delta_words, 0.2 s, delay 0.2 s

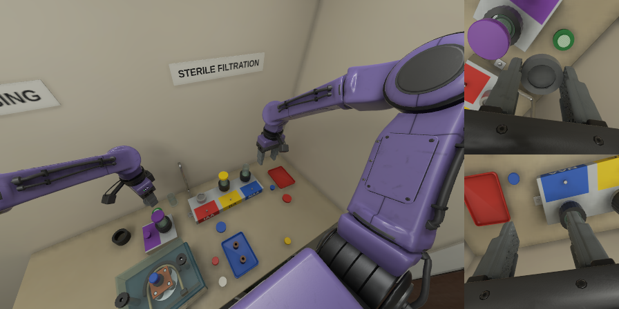R 147 465 464, 0 100 0, -90 0 -43, 56. L -311 520 308, -1 100 0, -82 0 58, 44. Base. Camera 696, 0 69 73, 100 0 0

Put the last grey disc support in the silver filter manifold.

R right 0 L right 112 down 28 away 46 cw 2 close 4 B500500500
